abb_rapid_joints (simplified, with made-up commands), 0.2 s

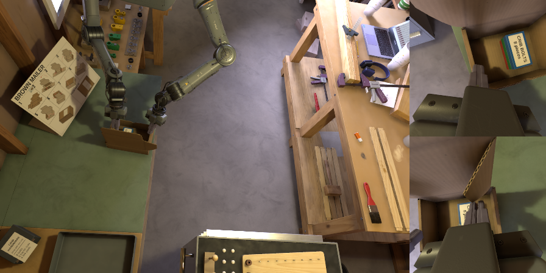R joints 26 0 -42 75 13 -64 27, 626 -1 989, 60 5 -80, 7 -100 -1, 5. L joints 52 41 -82 89 -32 -33 90, 575 163 951, 51 -20 -83, -37 -93 0, 0. Torso joints 603. Base. Camera 1180 365 2238, -45 6 -89, -17 97 15
T_ROB_R: MoveAbsJ [25.9,-0.1,-41.8,74.9,12.5,-64.4,26.6], v10, fine, tool0;
T_ROB_R: g_MoveTo 4.6;
T_ROB_L: MoveAbsJ [52.2,41.0,-82.4,89.0,-31.9,-33.0,89.6], v10, fine, tool0;
T_ROB_L: g_MoveTo 0.0;
Set_torso [602.8];
Set_base [0.0,0.0,0.0];

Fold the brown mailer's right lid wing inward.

T_ROB_R: MoveAbsJ [19.9,-0.3,-29.1,81.3,-0.3,-66.9,21.7], v300, fine, tool0;
T_ROB_R: g_MoveTo 38.7;
T_ROB_L: MoveAbsJ [51.7,40.5,-82.9,88.1,-31.5,-32.8,89.3], v40, fine, tool0;
T_ROB_L: g_MoveTo 0.2;
